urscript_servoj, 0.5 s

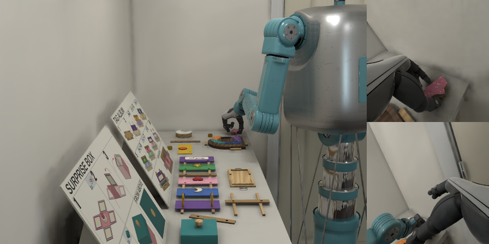R joints -12 12 -31 135 26 -35 44, 332 41 227, 11 93 -35, 97 -3 24, 96, tips 15 -12 123, 21 106 124, 4 106 125. L joints 2 13 -20 109 -12 -62 68, 461 179 20, 25 -32 -92, -83 -56 -3, 26, tips 15 -19 124, 15 -75 125, 6 -43 74. Torso joints 361. Base. Camera -1290 1220 552, 88 -40 -24, -42 -91 -2
servoj([-0.2033, 0.2057, -0.5342, 2.3495, 0.4573, -0.6081, 0.7607]) # right
rq_move(0) # right
set_thumb([0.015, -0.012, 0.123]) # right
set_index([0.021, 0.106, 0.124]) # right
set_middle([0.004, 0.106, 0.125]) # right
servoj([0.0274, 0.2222, -0.3430, 1.8993, -0.2079, -1.0908, 1.1877]) # left
rq_move(187) # left
set_thumb([0.015, -0.019, 0.124]) # left
set_index([0.015, -0.075, 0.125]) # left
set_middle([0.006, -0.043, 0.074]) # left
set_torso([0.361])
set_base([0.000, 0.000, 0.0000])

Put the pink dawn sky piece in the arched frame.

servoj([-0.2031, 0.2048, -0.5340, 2.3515, 0.4562, -0.6104, 0.7613]) # right
servoj([0.0285, 0.2256, -0.3453, 1.9024, -0.2058, -1.0936, 1.1911]) # left
rq_move(231) # left
set_thumb([0.015, -0.031, 0.124]) # left
set_index([0.015, -0.063, 0.125]) # left
set_base([0.000, 0.000, 0.0001])
